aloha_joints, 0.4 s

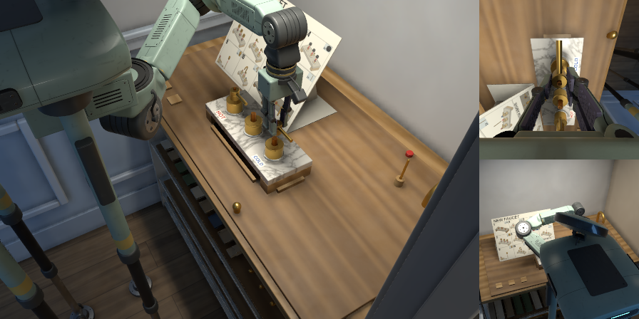R joints -41 111 64 125 58 97 0, 522 -162 177, 1 0 -100, -100 2 -1, 25. Torso joints 615. Base. Camera 80 -755 838, 34 59 -73, 87 -50 0
[-0.719, 1.942, 1.119, 2.178, 1.012, 1.697, 0.007, 0.21, 0.615, 0.000, 0.000, 0.000]

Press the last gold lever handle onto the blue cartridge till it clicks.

[-0.721, 1.941, 1.129, 2.191, 1.014, 1.689, -0.012, 0.00, 0.615, 0.000, 0.000, 0.000]
